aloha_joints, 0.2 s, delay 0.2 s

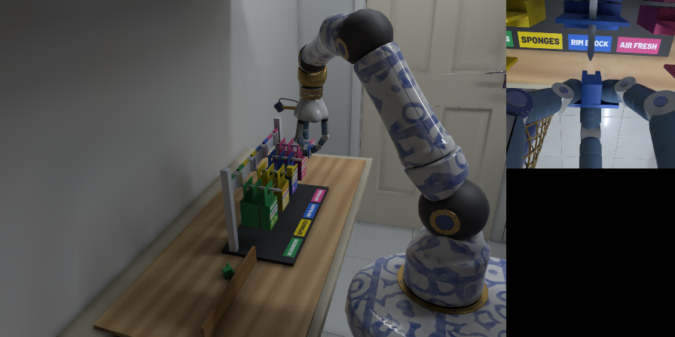R joints 15 29 -42 90 23 67 55, 411 -338 228, 5 0 -100, -44 -90 -2, 9, tips 0 -14 146, 12 8 146, -8 5 145. Torso joints 582. Base. Camera 124 694 673, 37 -83 -42, -92 -38 -7
[0.255, 0.502, -0.736, 1.576, 0.400, 1.178, 0.952, 0.06, 0.000, -0.014, 0.146, 0.012, 0.008, 0.146, -0.008, 0.005, 0.145, 0.582, 0.000, 0.000, 0.000]

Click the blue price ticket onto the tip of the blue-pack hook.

[0.254, 0.520, -0.721, 1.568, 0.423, 1.152, 0.958, 0.14, 0.000, 0.010, 0.131, -0.017, -0.014, 0.121, 0.018, -0.009, 0.124, 0.582, 0.000, 0.000, 0.000]
